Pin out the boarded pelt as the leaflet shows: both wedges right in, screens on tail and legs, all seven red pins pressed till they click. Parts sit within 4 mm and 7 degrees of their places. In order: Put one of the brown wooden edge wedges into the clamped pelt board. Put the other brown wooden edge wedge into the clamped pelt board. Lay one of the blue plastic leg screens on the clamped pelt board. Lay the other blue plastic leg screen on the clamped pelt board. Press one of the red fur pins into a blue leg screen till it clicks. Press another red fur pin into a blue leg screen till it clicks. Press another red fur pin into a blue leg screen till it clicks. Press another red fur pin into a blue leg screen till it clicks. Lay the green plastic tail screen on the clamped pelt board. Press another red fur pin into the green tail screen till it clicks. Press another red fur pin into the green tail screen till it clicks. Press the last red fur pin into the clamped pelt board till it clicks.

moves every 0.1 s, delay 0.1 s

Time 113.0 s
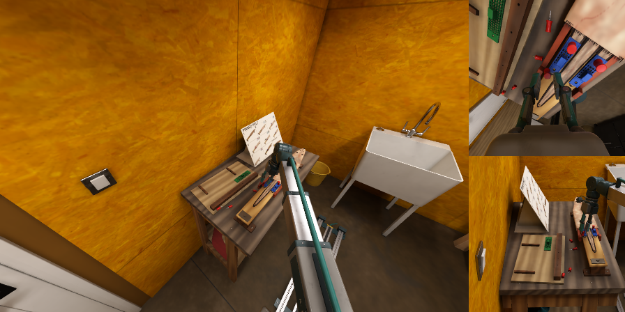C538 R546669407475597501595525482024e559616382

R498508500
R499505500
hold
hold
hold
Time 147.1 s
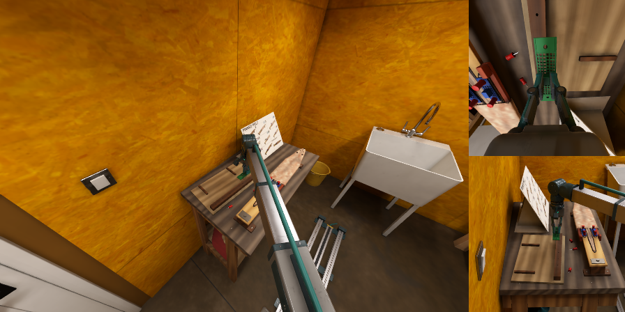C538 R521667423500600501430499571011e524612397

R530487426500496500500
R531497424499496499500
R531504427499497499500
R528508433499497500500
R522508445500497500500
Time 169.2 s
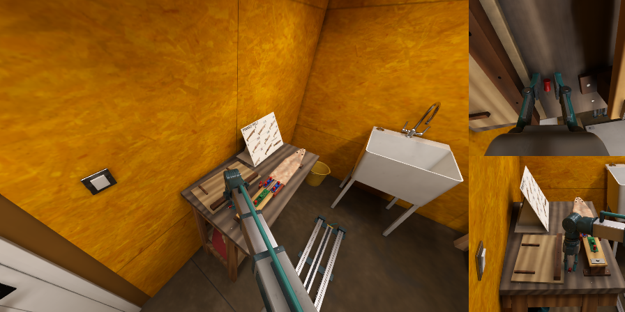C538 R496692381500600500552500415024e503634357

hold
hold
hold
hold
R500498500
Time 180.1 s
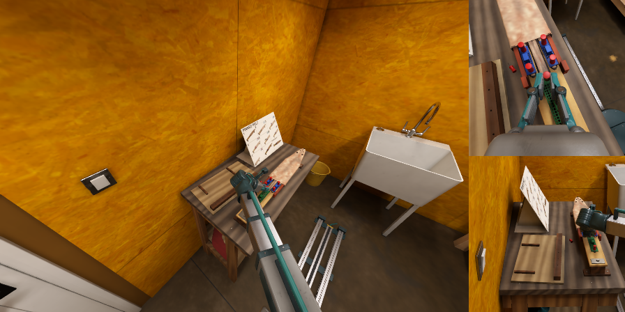C538 R543669392565568535548500412011e512630347

hold
R500504500
hold
R500503500499500501500
hold
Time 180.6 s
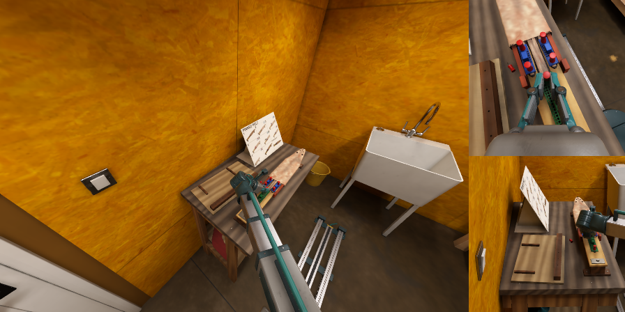C538 R544672395564567537550500413011e514632350

hold
hold
R500502500
R500504500
R500507500
R500510500
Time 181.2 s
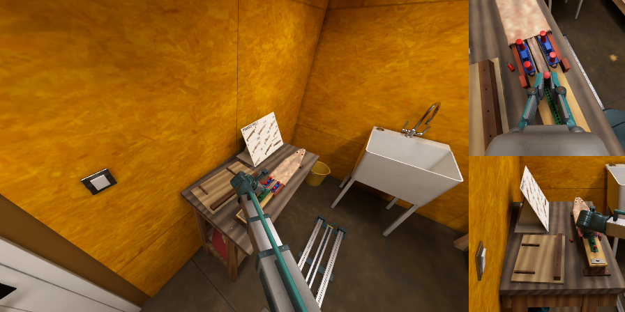C538 R544672395564568536550500413011e514633350

R500511500
R500511500
hold
hold
R500502500
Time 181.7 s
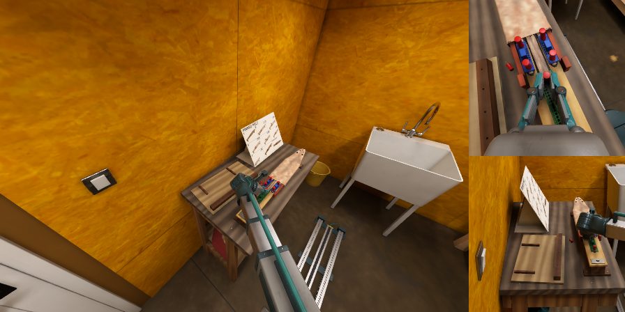C538 R544674395564567537550500413011e514635350

R500499500
hold
hold
hold
R500499500500500500510
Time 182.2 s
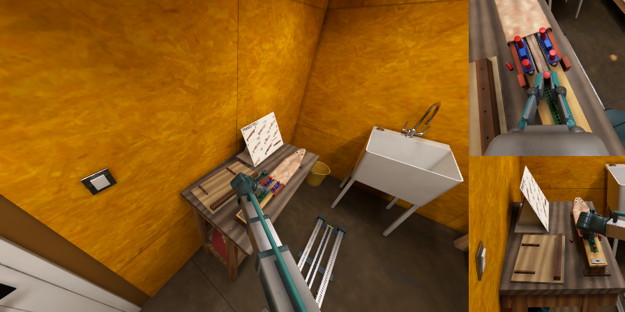C538 R543673392564568535548500412011e512633347

R500499500500500500507
hold
hold
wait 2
R500498500
R500496500
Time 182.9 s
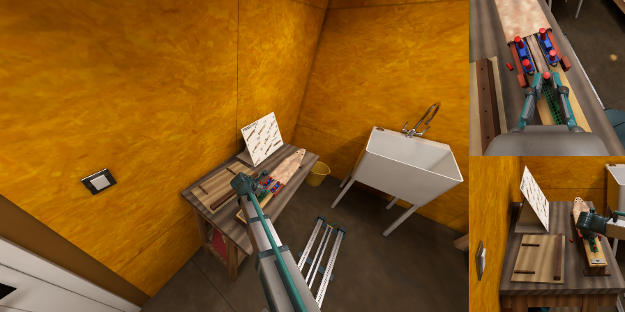C538 R543673392564568535548500412018e512633347

R500490501
R500484502500501501500
R500478505501504505500
R501476511503507510500
R502478519504513517500
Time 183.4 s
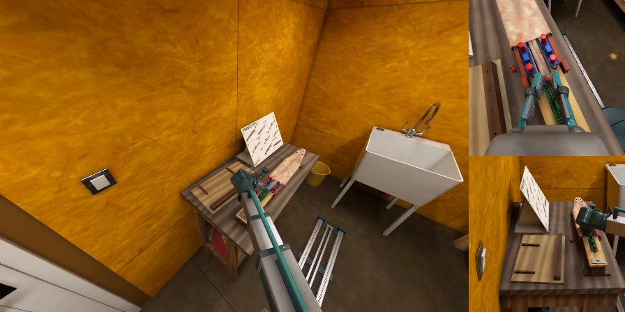C538 R544669395563570535548501412018e515630351

R502484527505519523500
R502491534505525529500
R502496539505530532500
R502500542503533533500
R502504543501535533500
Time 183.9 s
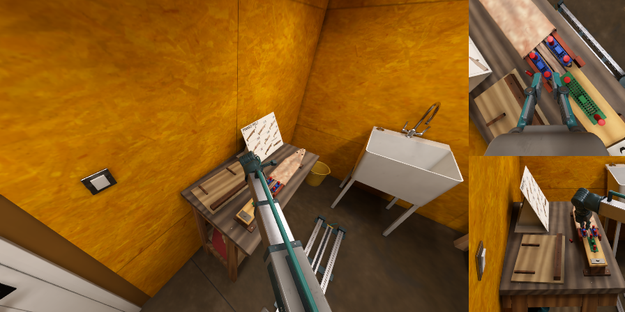C538 R545664408542588523512520403018e525616371

R502511543499536532500
R502522541497536530500
R502534538495534527500
R502543534494531523500
R501542527494525518500
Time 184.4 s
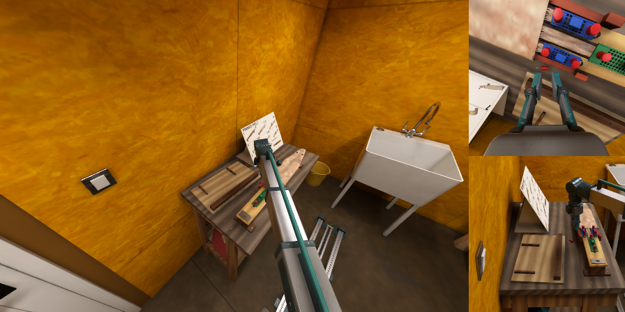C538 R545673424512599506460510409018e540618396

R502536520495518513500
R501524512496512508500
R501514506
hold
hold
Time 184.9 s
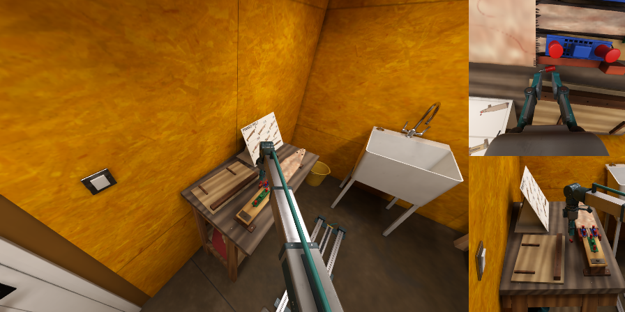C538 R545681426500600500443500418018e545624401

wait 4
R500501500500498500530
R500503500500496500500
R500506500500493500500
R500508501500490500500
R500511501500488500500
